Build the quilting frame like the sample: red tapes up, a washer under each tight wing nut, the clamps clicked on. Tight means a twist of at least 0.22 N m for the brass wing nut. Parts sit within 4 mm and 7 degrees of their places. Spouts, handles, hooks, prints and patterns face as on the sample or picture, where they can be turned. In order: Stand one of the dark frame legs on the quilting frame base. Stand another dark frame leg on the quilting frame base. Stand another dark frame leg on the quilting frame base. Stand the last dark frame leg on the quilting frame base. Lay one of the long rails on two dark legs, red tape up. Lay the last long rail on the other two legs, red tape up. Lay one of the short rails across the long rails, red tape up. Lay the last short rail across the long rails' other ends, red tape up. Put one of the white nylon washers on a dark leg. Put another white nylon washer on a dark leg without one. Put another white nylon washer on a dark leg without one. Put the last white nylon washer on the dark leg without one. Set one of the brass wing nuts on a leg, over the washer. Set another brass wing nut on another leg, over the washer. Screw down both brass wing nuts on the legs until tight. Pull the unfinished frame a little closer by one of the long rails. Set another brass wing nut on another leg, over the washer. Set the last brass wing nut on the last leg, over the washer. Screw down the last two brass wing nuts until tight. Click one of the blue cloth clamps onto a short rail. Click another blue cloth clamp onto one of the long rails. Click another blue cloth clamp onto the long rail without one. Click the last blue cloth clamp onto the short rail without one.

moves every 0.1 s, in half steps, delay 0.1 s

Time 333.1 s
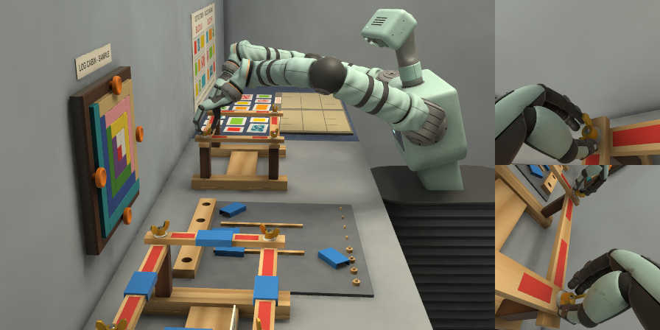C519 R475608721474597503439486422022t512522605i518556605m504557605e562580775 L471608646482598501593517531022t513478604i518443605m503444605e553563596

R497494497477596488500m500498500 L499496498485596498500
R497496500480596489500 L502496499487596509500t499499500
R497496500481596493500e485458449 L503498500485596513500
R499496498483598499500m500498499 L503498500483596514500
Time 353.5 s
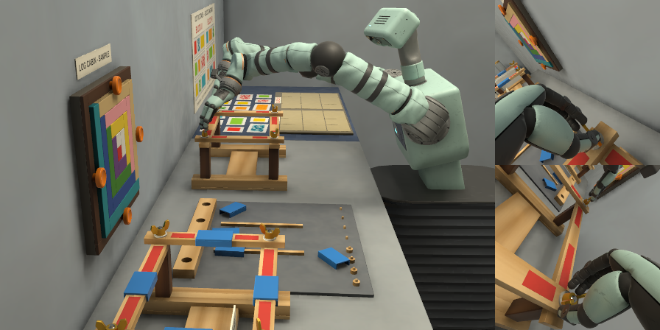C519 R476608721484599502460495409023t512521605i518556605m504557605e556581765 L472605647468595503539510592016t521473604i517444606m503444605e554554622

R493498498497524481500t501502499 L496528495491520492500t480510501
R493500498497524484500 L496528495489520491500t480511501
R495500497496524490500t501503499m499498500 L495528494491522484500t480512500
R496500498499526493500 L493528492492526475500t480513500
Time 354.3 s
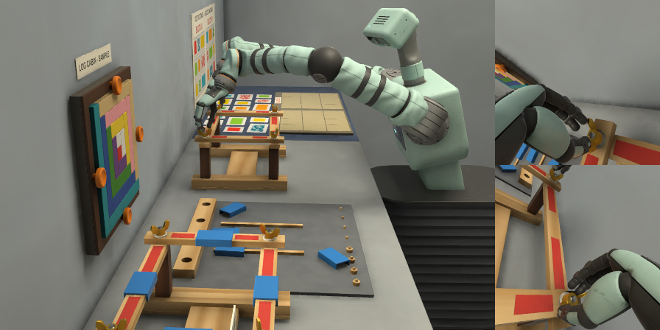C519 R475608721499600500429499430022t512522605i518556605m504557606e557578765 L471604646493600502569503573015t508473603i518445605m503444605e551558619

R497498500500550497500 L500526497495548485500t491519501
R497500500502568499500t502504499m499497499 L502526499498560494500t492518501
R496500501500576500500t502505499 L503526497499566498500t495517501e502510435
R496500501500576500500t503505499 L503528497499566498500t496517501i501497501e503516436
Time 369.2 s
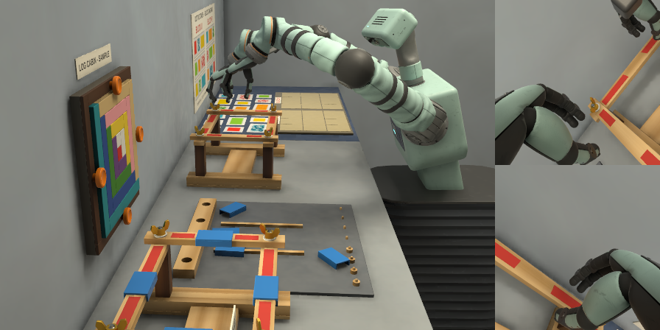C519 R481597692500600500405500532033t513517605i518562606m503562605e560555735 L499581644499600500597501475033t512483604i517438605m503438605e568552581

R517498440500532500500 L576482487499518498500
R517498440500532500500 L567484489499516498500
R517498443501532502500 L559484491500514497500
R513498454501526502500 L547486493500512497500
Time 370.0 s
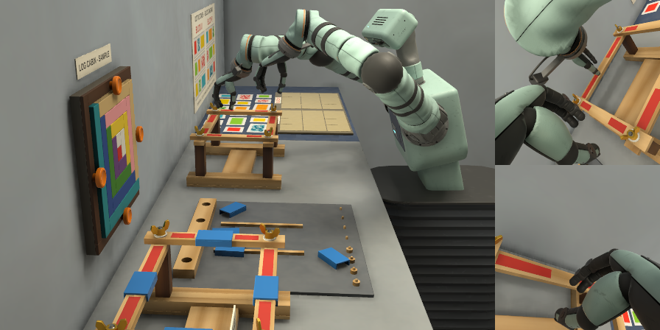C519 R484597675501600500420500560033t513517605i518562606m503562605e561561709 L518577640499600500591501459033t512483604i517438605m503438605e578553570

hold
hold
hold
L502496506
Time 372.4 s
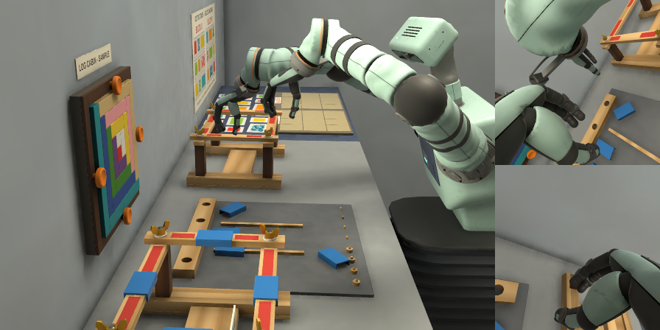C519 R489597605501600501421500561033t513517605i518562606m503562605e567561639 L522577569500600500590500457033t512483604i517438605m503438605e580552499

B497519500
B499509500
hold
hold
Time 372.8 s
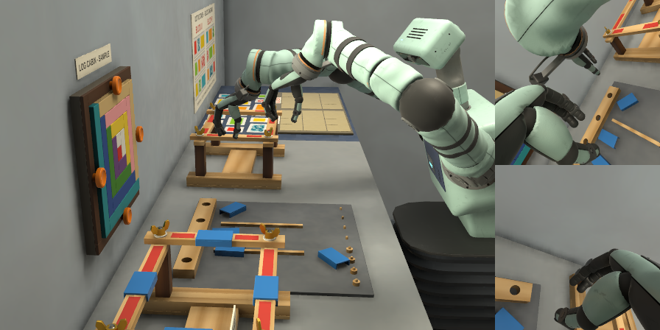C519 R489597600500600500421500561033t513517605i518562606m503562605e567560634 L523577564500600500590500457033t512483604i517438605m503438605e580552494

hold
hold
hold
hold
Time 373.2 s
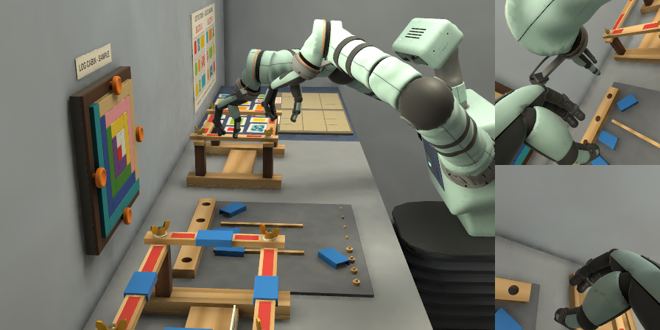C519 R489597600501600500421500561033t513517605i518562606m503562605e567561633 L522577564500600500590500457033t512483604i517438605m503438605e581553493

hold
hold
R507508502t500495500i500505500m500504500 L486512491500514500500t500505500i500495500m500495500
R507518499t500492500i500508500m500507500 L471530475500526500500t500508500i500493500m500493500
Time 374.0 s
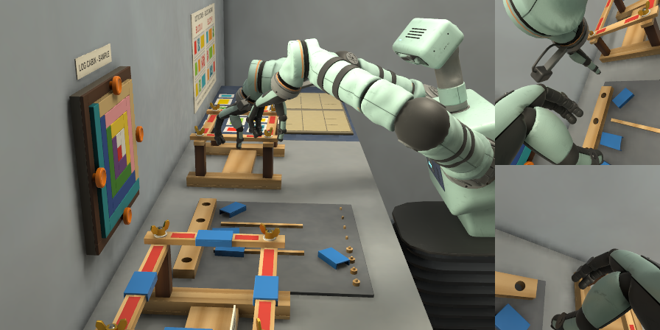C519 R490605599500600501421500562047t513509605i518569606m503569605e566562635 L511587556501600500574500432047t512491604i518431605m503431605e577562489

R510540496498502501500 L461540470498536501500
R509542498 L460540469500536500500
R506542498500502500500 L461542470500536500500
R506542498 L464546473498534501500
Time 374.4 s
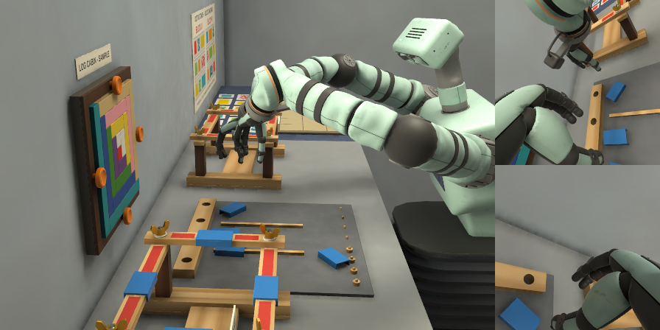C519 R491615598500600500422500563048t513509605i518570606m503569605e564564635 L502597549501600500552500415048t512491604i518431605m503431605e572570490

R507542499 L468550475500534503500
R506540500500502500500 L472554477500536503500
R506538500 L477556483498536501500
R506536500 L481560487498534501500
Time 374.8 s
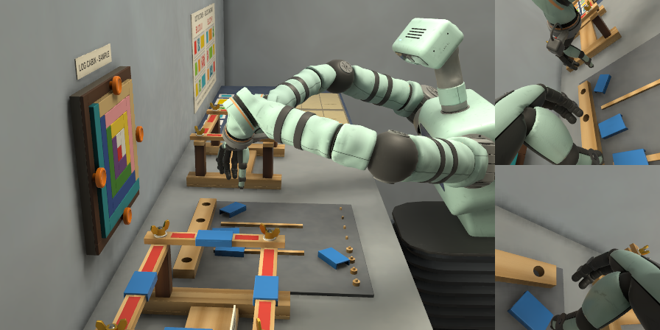C519 R492625597500600500423500564048t513509605i518570606m503569605e563568635 L495610543500600500527500404048t512491604i518431605m503431605e565578493

R504532502498502501500e496520490 L486562491498534501500e465554527
R504528502 L493564492500536500500e465566530
R504524502 L499566496500536500500e468566533
R503522503 L500564500498532501500e469562535
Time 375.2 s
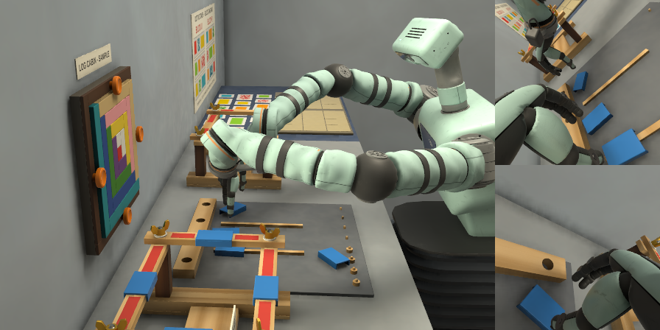C519 R492632597499600500424500564048t513509605i518570606m503569605e562571635 L492625541500600501499501400048t512491604i518431605m503431605e559591498

R503516503 L501554502498522501500e481552527
R503512503 L505544503499510498500e489542518
R504504502500500500500 L505522503
L504504502498500501500
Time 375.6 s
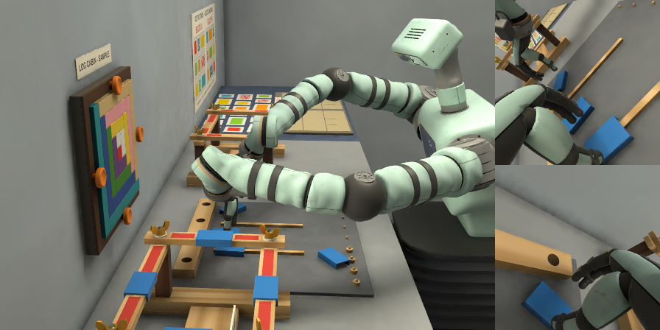C519 R492636597500600500424500564048t513509605i518570606m503569605e562572634 L492636541501600500489500401048t512491604i518431605m503431605e557599501

hold
hold
hold
hold
hold
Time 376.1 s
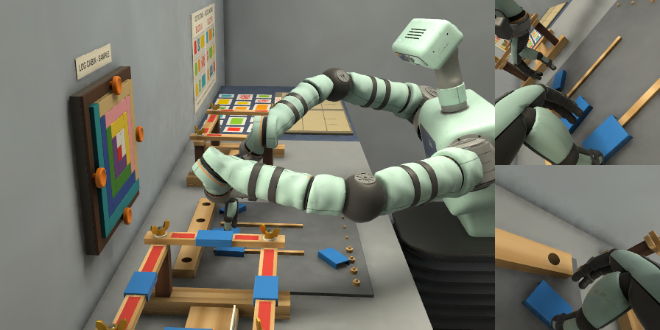C519 R492636597500600500424500564048t513509605i518570606m503569605e562573634 L492636541500600500489500401048t512491604i518431605m503431605e557599501

R501496502
hold
hold
hold
R504524505 L504522502500502500500
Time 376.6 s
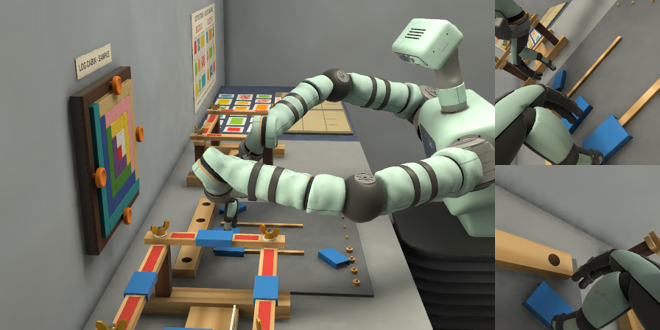C519 R491636597500600500424500564048t513509605i518570606m503569605e562573634 L492636541500600500489500401048t512491604i518431605m503431605e557599501

R505548503500502500500 L504546502
R504550502 L503548503
R501536502 L503536503
R503518503 L504518502
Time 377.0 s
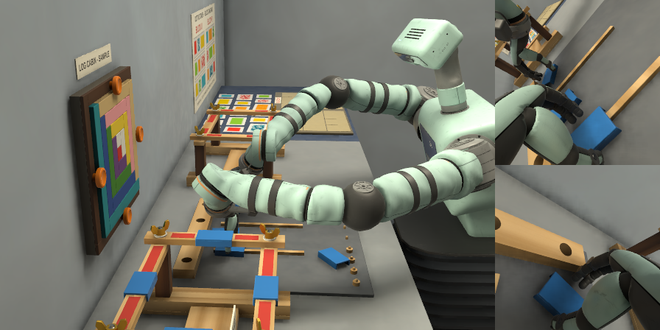C519 R491646597500600500424500565048t513509605i518570606m503569605e560579633 L492646541500600500488500401048t512491604i518431605m503431605e557605501

hold
hold
R504496502
Rt500504500i500498500m500497500 Lt501496500i500503500m500503500
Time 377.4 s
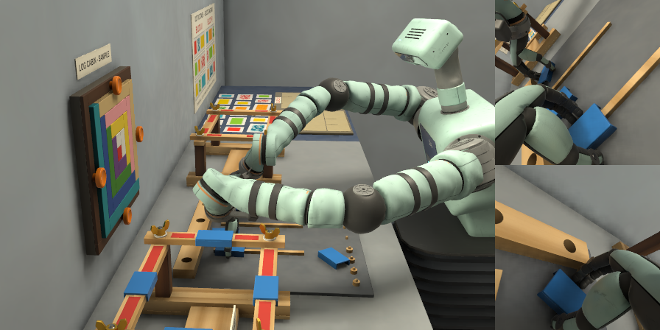C519 R492647597500600500424500565048t513509605i518570606m503569605e560579633 L492647541500600500488500401048t512491604i518431605m503431605e557605501

Rt500509500i500492500m500492500 Lt501494500i500508500m500509500
Rt500503500i500499500m500499500 Li500510500m500510500
Rt501511498i500494499m500497499 Lt500495500i500505500m500505500
Rt500503500i500496500m500497500 Lt500499500i500504500m500504500
Rt500504500i500495500m500495500 Lt500491499i500505499m500502499
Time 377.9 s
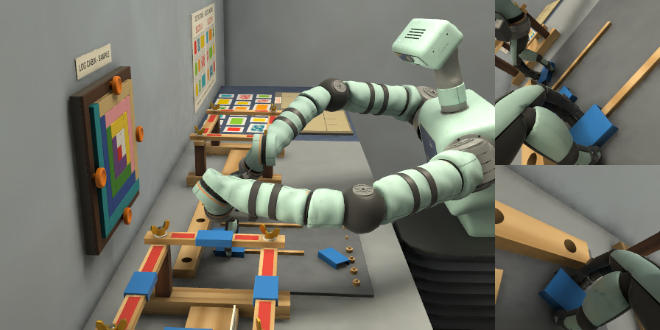C519 R492647597500600500424500565036t513516604i518565605m503565605e560579633 L492647541500600500488500401036t513487605i518438606m503438606e557605501

Rt500503500i500497500m500499500 Lt501482496i500511497m500505498
Rt501515497i500493498m500498499 Lt502474493i500515495m500507497
Rt502524493i499487497m500495498
Rt502524493i499486497m501493498 Lt502475494i499516496m500510498
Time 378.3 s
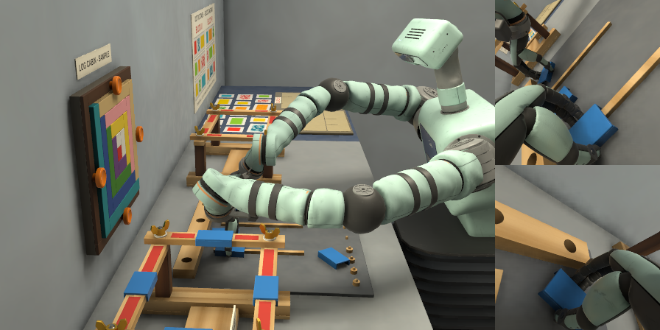C519 R492647597500600500424500565034t513517604i518563605m503564605e560579633 L492647541500600500488500401032t513484604i518440605m503439605e557605501

R504494502t502524493i499483496m501491498 L504492502
R504478502500498500500 L504474502
R503460503500496500500m500491498 L503454503
R502442506500492500500 L504430507
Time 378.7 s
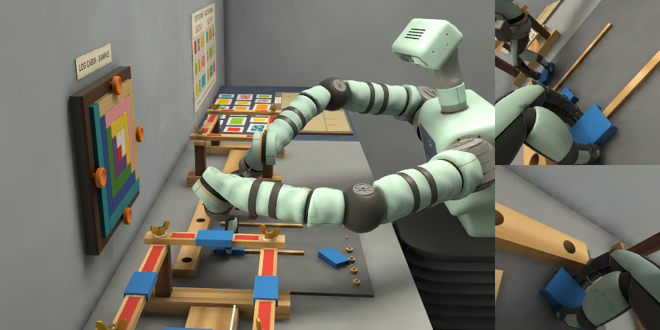C519 R492644597500600500423500564032t513518604i517563605m504564605e561577634 L492643541500600500488500401032t513485604i517440605m503440606e557603501

R502426511500486500500 L505414515
R500420518500482500500e508454527 L508412530
R495420528500480500500 L508414546
R491426542499480498500 L507424563503498500500
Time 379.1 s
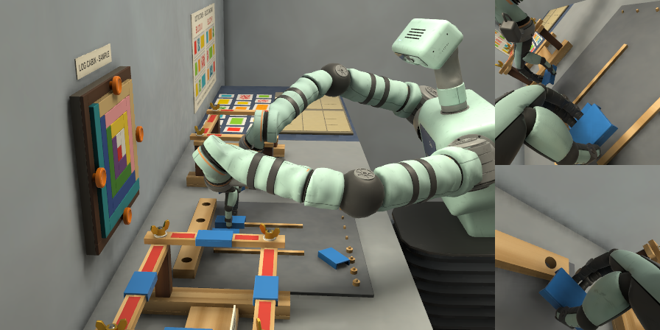C519 R491629600500600500417500555032t513518604i517563605m503563605e562566641 L493626546500600500488500401032t513485605i517440605m503440606e555594504

R486432554499480498500 L509438577
R483442563500480500500 L511452586e481474543
R482450568500482500500 L511460589
R482456574500482500500 L512462590500498500500
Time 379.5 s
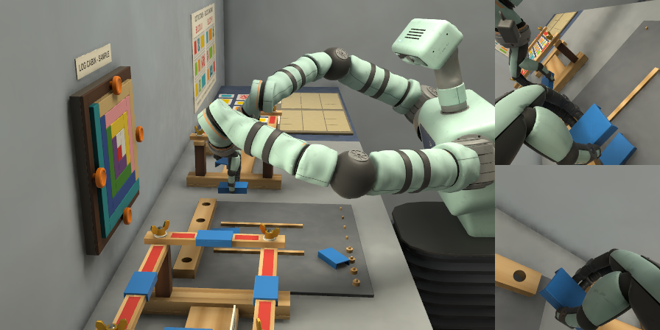C519 R487615612500600500409500542032t513518604i517563605m503563605e563560656 L494613563500600500489500401032t513485605i517440605m503440606e552588512

R482460574498480501500 L511466591
R482462577498480501500 L511466591
R480464578500482500500 L512464593
R481462575500482500500 L512464590
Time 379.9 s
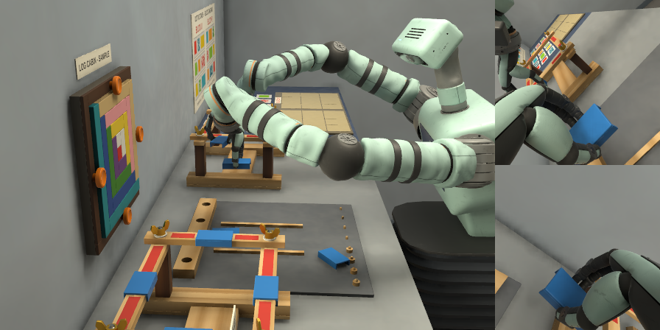C519 R482607628500600499404500527032t513518604i517563605m503563605e565559670 L496606583500600500490500401032t513485605i517440605m503440606e548584525

R482462571500480500500 L512464587501498502500
R484466564501482502500 L511466583
R488472556501486502500 L509470572
R490478543500488500500 L509476556
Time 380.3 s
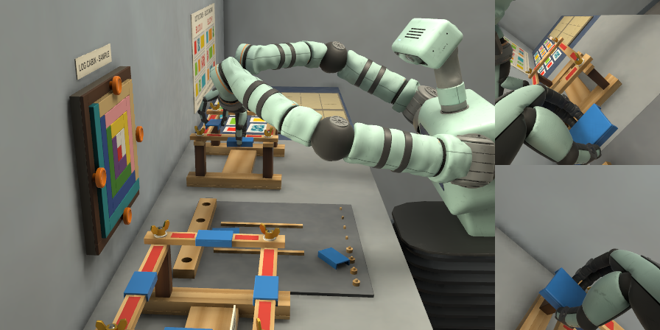C519 R478599643500600500401500514032t513518604i517563605m503563605e566561679 L497599603500600500490500400032t513485605i517440605m503440606e548579540

R492482531500492500500e497506500 L509482540
R498488515500496500500 L506490519
R503492503 L504494505
R504498499501500502500
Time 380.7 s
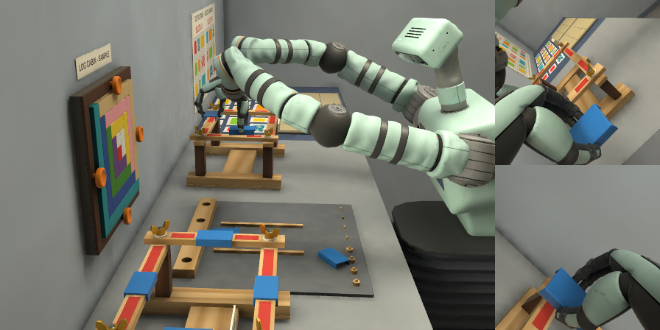C519 R476597650500600499400500508032t513518604i517563605m503563605e567561680 L498596610500600500490500400032t513485605i517440605m503440606e548577546

hold
hold
hold
hold
R505496496 L505498496
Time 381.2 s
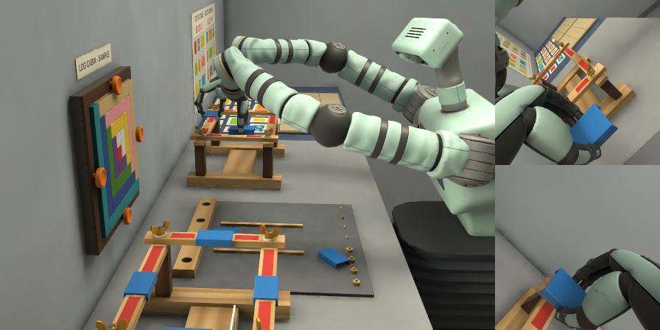C519 R476597650500600500400500508032t513518604i517563605m503563605e567561680 L498596610500600501490501400032t513485605i517440605m503440606e548577546

R503496495 L506498495
R505496496 Lt501475493m501509496
hold
hold
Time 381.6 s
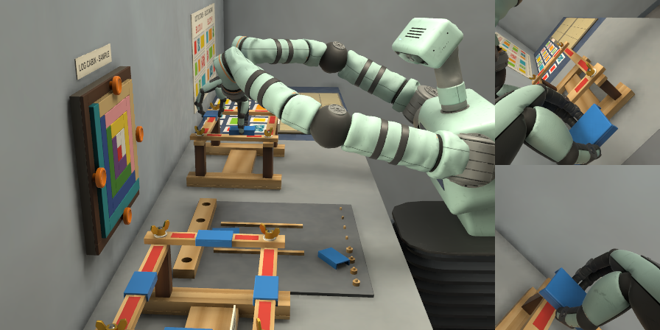C519 R476597649500600500400500508032t513518604i517563605m503563605e567561680 L498596610500600501490501400032t513485604i517440605m503440605e548577545

hold
B501497500
B503487500
B506473500
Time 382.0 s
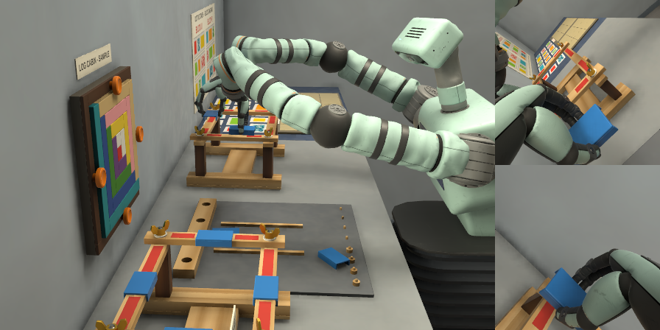C519 R476596650500600501400500508032t513518604i517563605m503563605e566561682 L498596611500600501491501400032t512485604i517440605m504440605e548577548

B510460500
R502502517497500500500 B512451500
B513447500
B512448500
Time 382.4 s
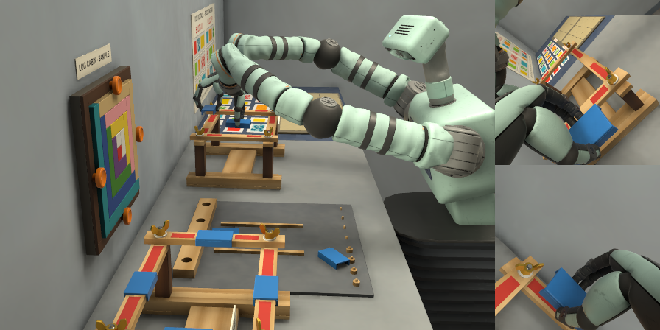C519 R472597673500600499400500508032t513518604i517563605m503563605e563562703 L494596634500600500490500400032t512485604i517440605m504440605e544577569

B511454500
B509464500
R505492490 B505478500
hold
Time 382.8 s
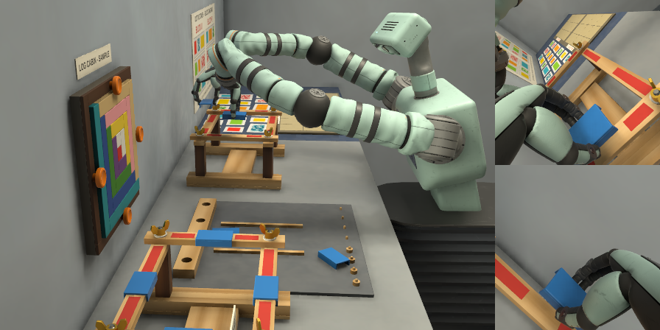C519 R469597690500600499400500508032t513518604i517563605m503563605e560561719 L492596651500600500491500400032t512485604i517440605m504440605e542577584

hold
hold
hold
hold
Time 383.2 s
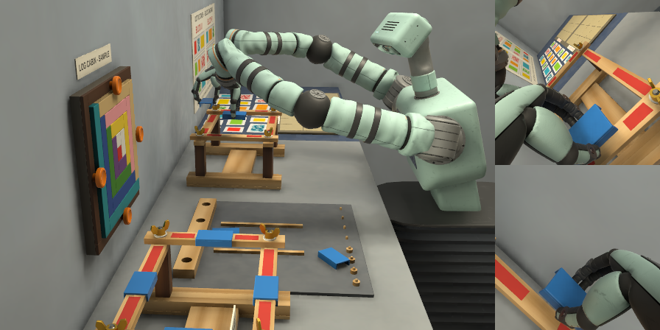C519 R470596687500600500400500508032t513518604i517563605m503563605e560561719 L492596648500600501491501400032t512485604i517440605m504440605e542577585

hold
hold
hold
R506522495 L505518493500502500500
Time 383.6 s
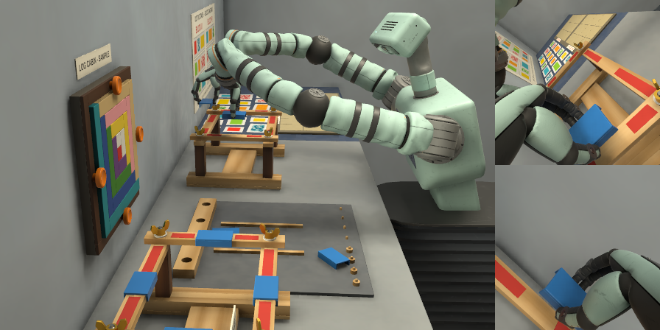C519 R470597689500600500400500508032t513518604i517563605m503563605e560561720 L492596650500600501490501400032t512485604i517440605m504440605e542577585

R509548495 L505538496500504500500
R506552498 L502540499498506501500
R502542499499500498500 L502532499
R504524499 L504518499500502500500
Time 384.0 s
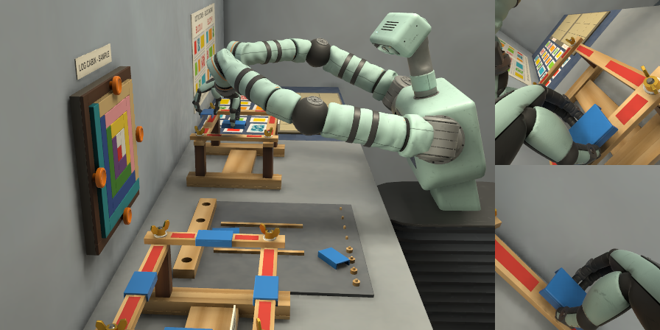C519 R470608688500600499400500508032t513518604i517563605m503563605e560565722 L492605649499600500487500401032t512485604i517440605m504440605e541582583

hold
hold
hold
hold
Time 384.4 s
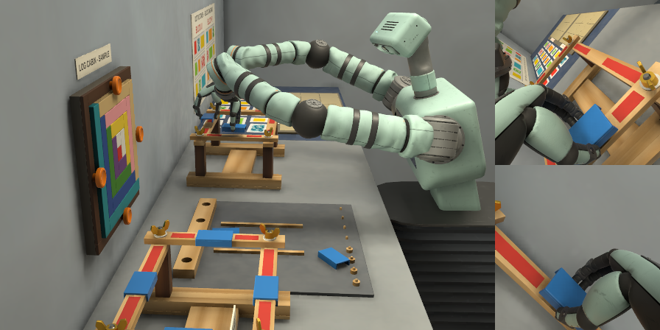C519 R471608688500600499400501508032t513518604i517563605m503563605e560565723 L492605649499600500487500401032t512485604i517440605m504440605e541583582

hold
R501498502
R501496502 L503498500
hold
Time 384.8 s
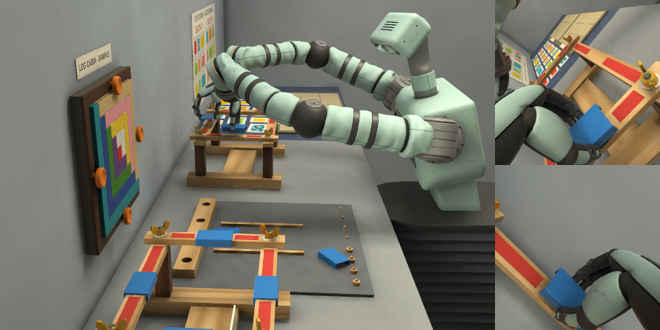C519 R470609688501600499400501508032t513518604i517563605m503563605e560565723 L492606649500600500487500401032t512485604i517440605m504440605e541583583

hold
hold
R504510499 L504508499499498498500
R504520499 L503520500499494496500
R503522500 L503522500
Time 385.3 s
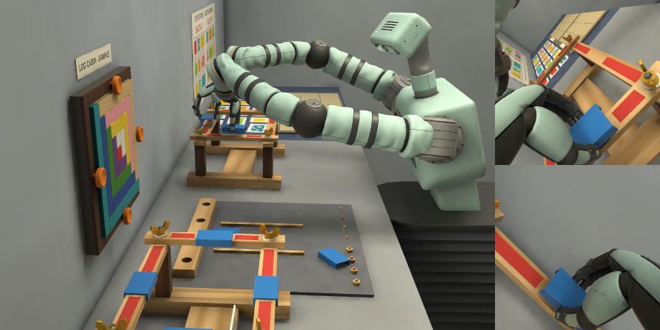C519 R470610688501600499400501508032t513518604i517563605m503563605e560566723 L492607649501600499488499401032t512485604i517440605m504440605e540584583

R503520500 L503518500t503475493m500509498
R504510499 L504510499
R504500499
hold
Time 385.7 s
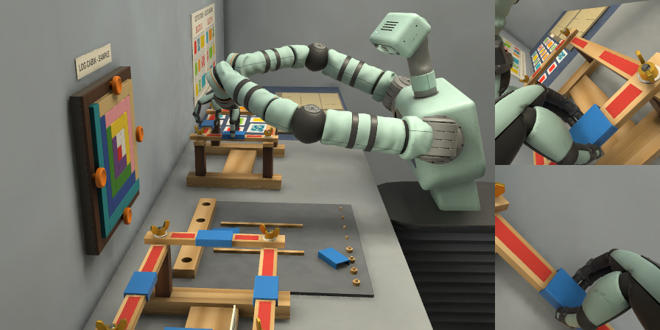C519 R470614688501600499400501508032t513518604i517563605m503563605e559568724 L492611650502600499489500401032t513484604i517440605m503439606e540586582

hold
R503504500t502529490i500480495m500489497 L504504499t503470490i500519494m500511496
R503510500t505542479i499470489m500484495 L504510499t505456479i500529488m501516493
R502514499503500500500t506546474i499467487m501482494 L502514499t506452474i499532485m501518492
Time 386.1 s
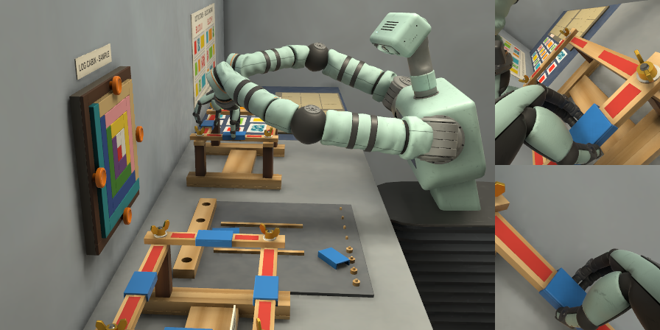C519 R470615688500600499400501508032t513518604i518563605m503563605e559568724 L492612650502600500490500401032t513484604i517440605m503440605e540587582

R502522499t506547472i498466485m501481493 L502520499t507451473i500534485m501520493
R499528498t506547473i497466486 L499528498
R497536500i498466485 L497534500t507452473i500534484m501520493
R497538500 L497536500
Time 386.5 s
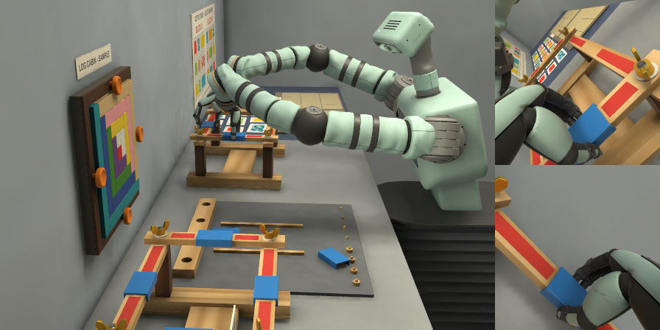C519 R470616688499600500400499509031t512520604i518563605m503563605e558569723 L492613650501600500490500401031t512483604i517440605m503440605e540588582

R497540500 L497536500
L496530501
R498526501 L496526501
R498514501e502498499 L497514500
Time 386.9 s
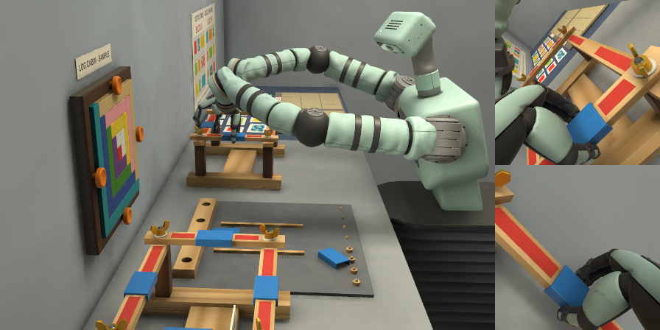C519 R470618688499600500400499508031t512519604i518563605m503563604e558570723 L492614650501600501490501401031t512484604i516441605m504440605e540589582

R501502502 L497502500
R503496500 L500496500
R503492500 L502494499
R504490499 L503494497
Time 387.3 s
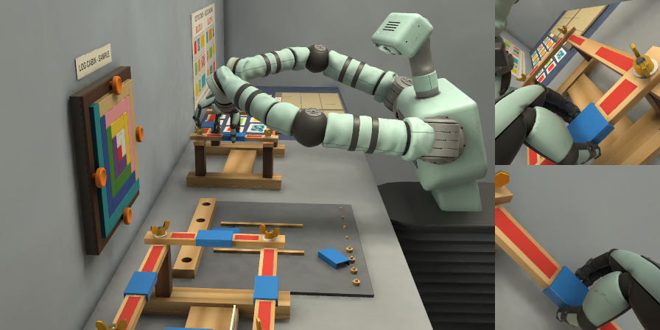C519 R470617688500600500400500508031t512519604i518562605m503563604e559569723 L492614650502600500489500401031t513484604i517441605m504441605e540588582

L503494497
hold
hold
hold
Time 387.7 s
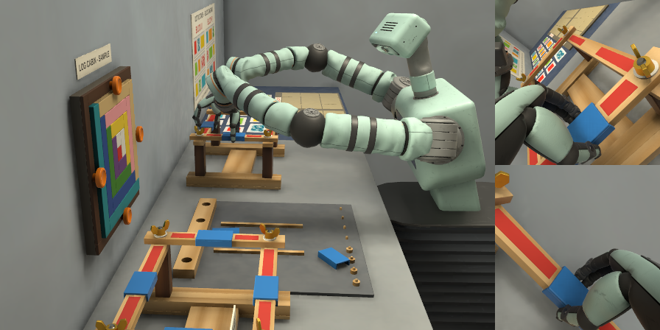C519 R470617688500600500400500508031t512519604i518562605m503563604e559568723 L492614650502600500489500401031t513484604i517441605m504441605e540588581

R504494499
R503496500
R502494499 L503494497500500500500
L503492497
R504494499
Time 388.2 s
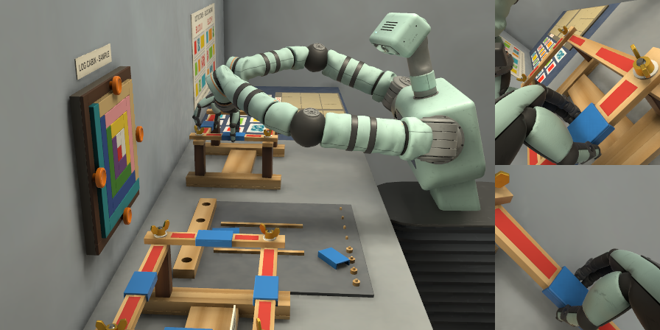C519 R470617688500600500400500508031t512518604i518562605m503562604e559568723 L492613650502600500489500401031t513484604i517441605m504440605e540588581

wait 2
Rt503528490i499482495m500491497 Lt502471492i500518495m500510497
Rt500501500i500499500m500499500 Lt501500500i500501500m500501500
Rt500499500i500501500m500501500 Lt500501500i500499500m500499500
Rt500499500i500501500m500501500 Lt500501500i500499500m500499500
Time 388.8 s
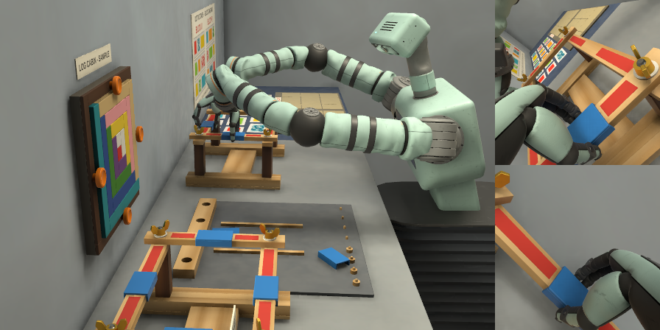C519 R470617689500600500400500508035t512516605i518564605m503564605e559568723 L492613650502600500489500401035t513487605i517439605m504439606e540587581

R504496499501500502500t500499500i500502500m500502500 Lt500501500i500499500m500498500
R503496497t500498500i500502500m500502500 Lt500502500i500498500m500498500
Rt500490499i500508500m500508500 Lt500507499i500491500m500492499
Rt501492499 Lt500505499i500490499
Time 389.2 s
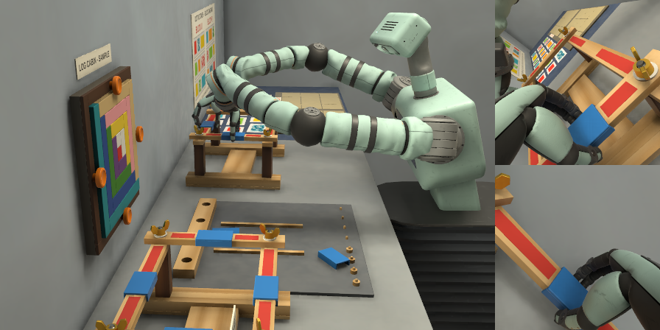C519 R470616688500600501400499508041t512514605i518567605m503567605e559568723 L492613650502600500489500401040t512489605i517436605m504436606e540587581

Rt501496500i500505500m500504500 Lt500502500i501494500m499496499
Ri500499500m500499500 Lt500499500i501500500
R503488500500498500500i500497500m500497500 L504488499500496500500i501503500
R504472499500496500500t500501500i500496500m500497500 L504468499501492502500t500498500
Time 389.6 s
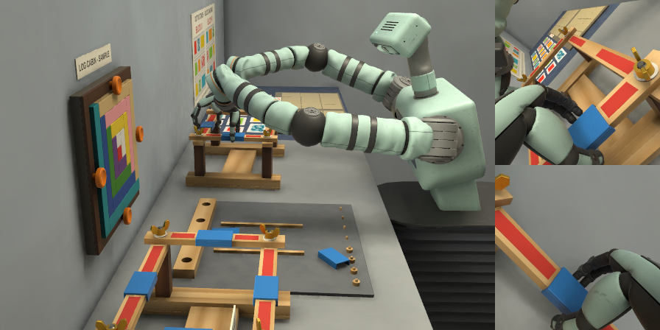C519 R470616688500600501400500508049t513509605i518570605m503570605e559568723 L492612650502600500490500400047t512491604i518431605m503431605e540587581

R506466498500490500500t500501500 L504458499501482502500
R507472499500480500500 L507464499500472500500e504476483
R509478498500474500500 L511470498500466500500
R512482495500472500500 L514472498500464500500
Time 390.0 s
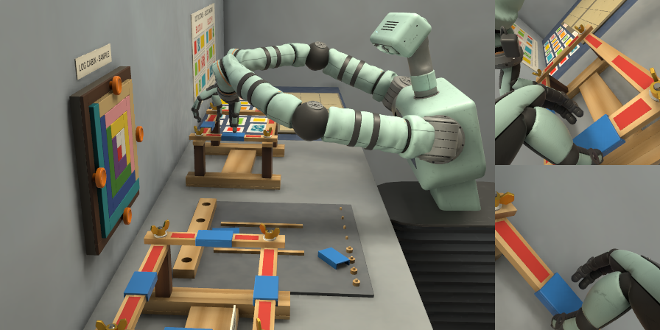C519 R471610688500600501400500494046t513510605i518568605m503569605e560567725 L493605650501600500510500400045t512490604i518432605m503432605e541581576

R515484495500472500500 L517476498500464500500
R515484495500472500500 L521478500500464500500
R516486494500472500500 L524480500500464500500
R516486494500472500500 L526484499500464500500
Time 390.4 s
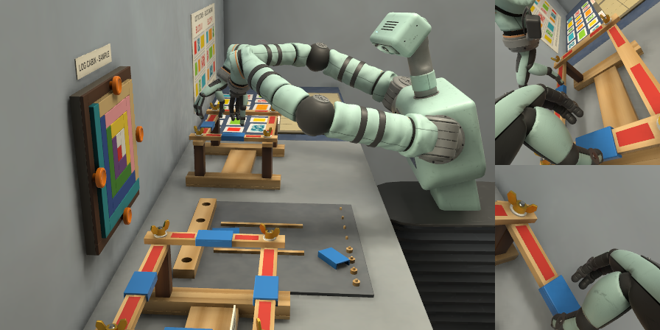C519 R473607687500600501404500472046t513510605i518568605m503569605e561569729 L497600650501600500538500407045t512490604i518432605m503432605e543576569

R516486494500472500500 L528486499500464500500
R516488494500472500500 L528486499500464500500
R516488494500472500500 L528488499500464500500
R516488494500472500500 L528490499500464500500
